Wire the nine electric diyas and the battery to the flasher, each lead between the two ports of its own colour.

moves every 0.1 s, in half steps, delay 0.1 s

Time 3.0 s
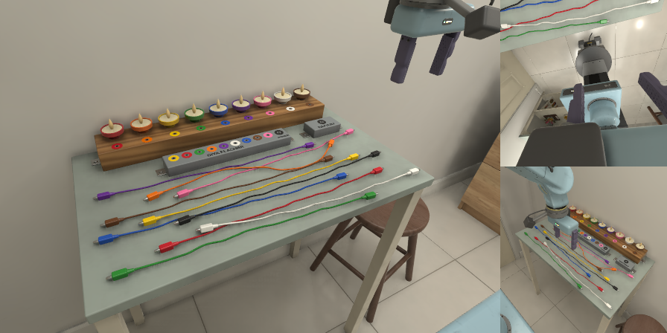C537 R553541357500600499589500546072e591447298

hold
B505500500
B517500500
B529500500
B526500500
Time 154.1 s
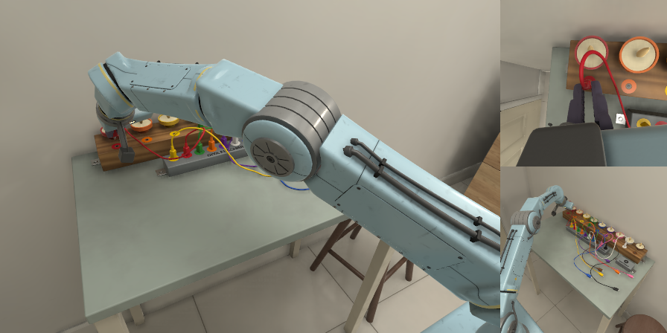C537 R422594401459579545574499568011e512550333

R499520502
R500516500
R500516500
R500518500
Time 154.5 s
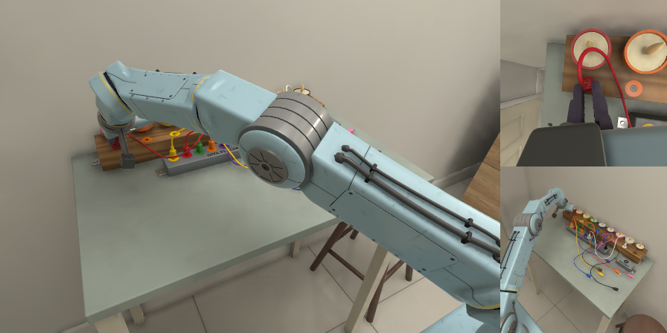C537 R422598401459579545573499568011e512551334

R500524500
R500534500499500497500
R500542500
R500538500
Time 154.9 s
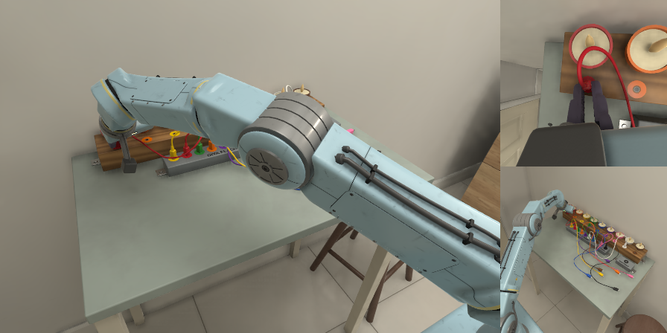C537 R422600401458578546573499568011e511551333

R500536500495500496500
R500518500
R500502500
R500498500
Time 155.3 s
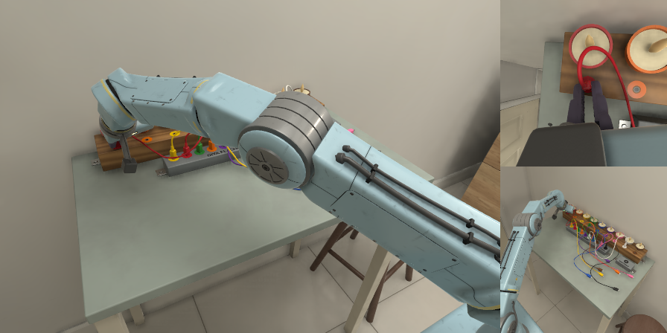C537 R422600401459579545573499568011e512551333

R500496500
hold
hold
R501496498500500500510
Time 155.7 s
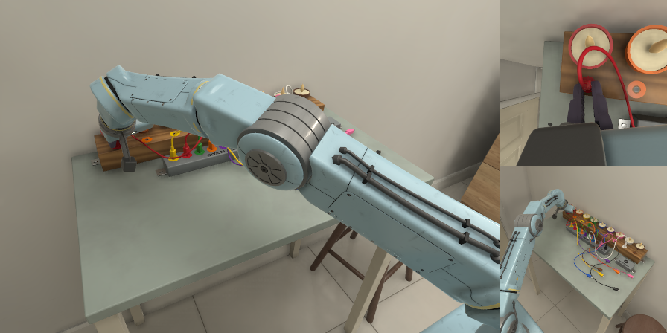C537 R422599401460580544573499568011e511552334

R501496498500500500504
R501494496
R505492493497500497500
R510484487494500493500
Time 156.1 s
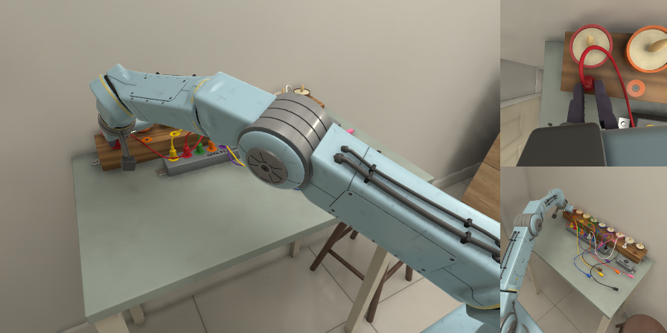C537 R423598400460581544573499568015e512552334

R515474482492500493500
R519464479492500493500
R519454478492500493500
R531444476495498492503
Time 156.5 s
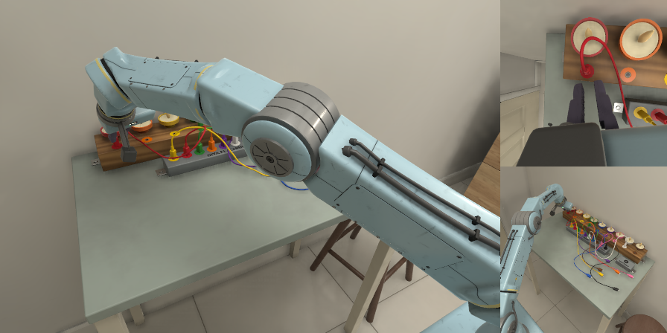C537 R426590396465585539573499568015e514546332

R550436476496492488500
R577438478497484480500e542418475
R602450482496474466500e549418478
R618466484495468457500e553424484
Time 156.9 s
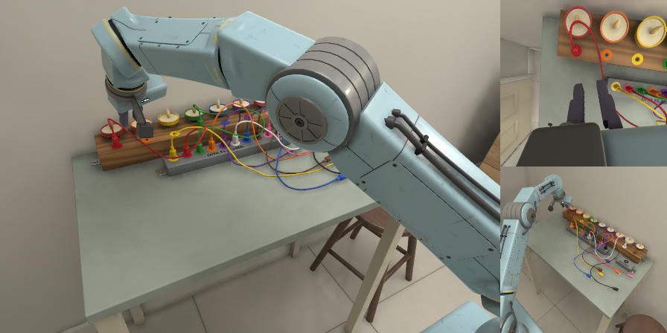C537 R439579392472589535567492574018e519534329

R627478489496468455500e554432487
R628488490496468455500e553442486
R630494490494466455500e551448485
R633498494494466455500
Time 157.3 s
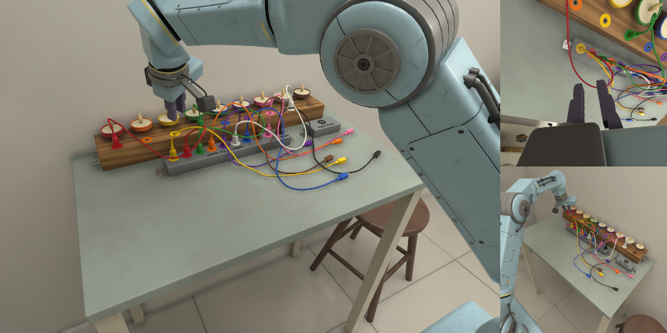C537 R470574389498596527537476590018e534515324

R629504494496466455500
R629508494496466455500
R630510492496468455500
R627514494496468455500
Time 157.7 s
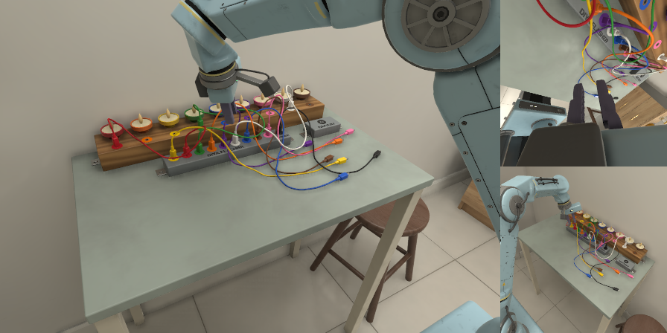C537 R498575387522594526505472596018e545506320

R627520494495466453500
R626526495495466453500
R624532497496466455500
R617542496496466455500
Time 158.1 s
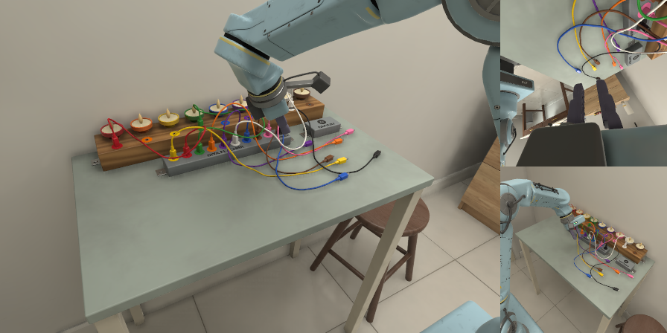C537 R525580386544584531473479594018e552501316

R613554497496466455500
R595564498497468458500
R577570502497472463500
R552566503496478471500
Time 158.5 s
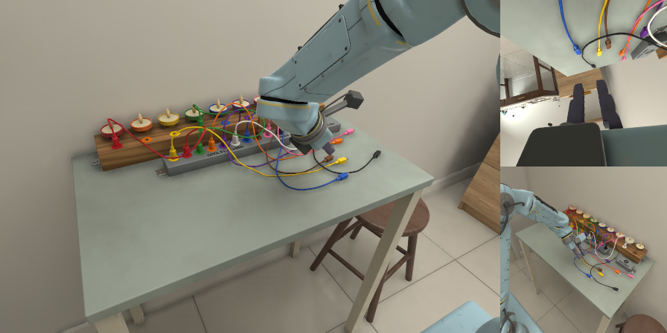C537 R544591386558570541449493586018e553500316

R533556504498486482500
R516542502499492491500
R507532503
R504520501
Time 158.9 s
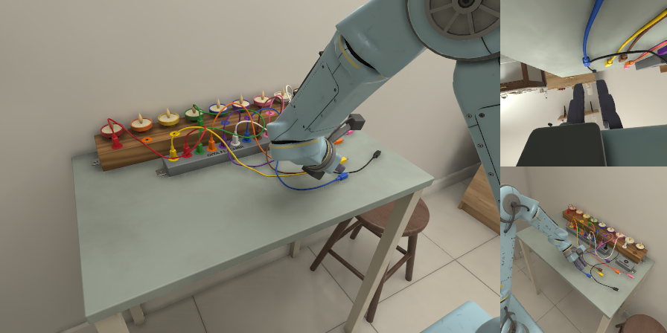C537 R551602386562564545441501581018e546505319

hold
hold
hold
R512506509500502500500
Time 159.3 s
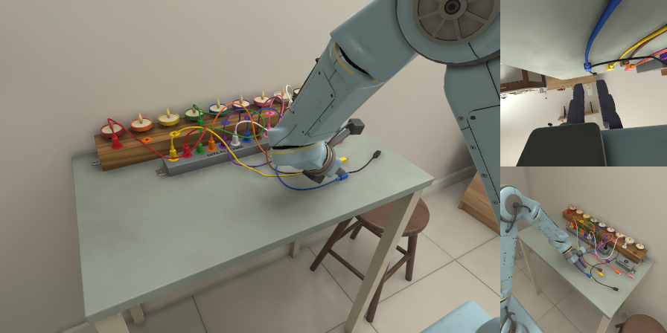C537 R551604386562564545441501581018e545506320

R523514518500504500500
R526520521500504500500
R521522517500504500500
R516520513
